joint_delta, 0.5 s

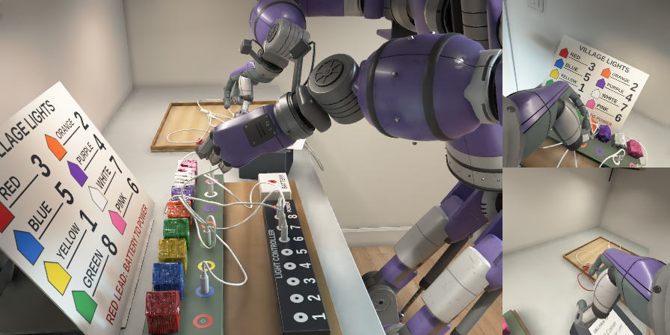R joints 116 35 -103 129 52 -115 168, 459 -144 147, 35 7 -94, 34 -94 6, 35, tips 15 12 111, 15 81 112, 7 43 74, -10 41 66. L joints 102 86 -91 135 32 -36 129, 481 212 194, 34 -72 -61, -86 -50 11, 1, tips 17 -35 107, 19 -55 109, 7 -45 63, -10 -43 56. Torso joints 423. Base. Camera 464 893 465, -4 -92 -40, -100 5 -1

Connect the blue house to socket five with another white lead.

R557598422307671544486501t499500500i500500500m500500500r500500500 L453610448555333544505499t503478486i505521484m500500500r500500500 B500500500
